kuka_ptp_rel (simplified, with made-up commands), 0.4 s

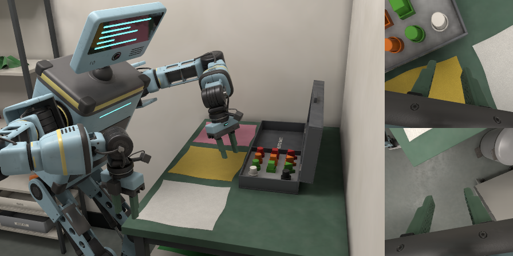R joints 139 64 -104 117 98 -88 -38, 455 -312 104, -1 1 -100, 100 0 -1, 48. L joints 137 33 -104 104 86 -76 47, 557 138 108, 27 0 -96, -40 -91 -12, 41. Torso joints 343. Base. Camera 1105 -1007 718, -48 79 -37, 86 50 -5

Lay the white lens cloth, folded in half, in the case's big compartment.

R: PTP_REL {A1 -1.85, A2 -7.38, A3 0.68, A4 -4.71, A5 0.33, A6 1.77, A7 -1.91}
L: PTP_REL {A1 0.11, A2 -1.54, A3 0.02, A4 1.50, A5 4.42, A6 -0.17, A7 -13.16}
L: GRIP(44.1)
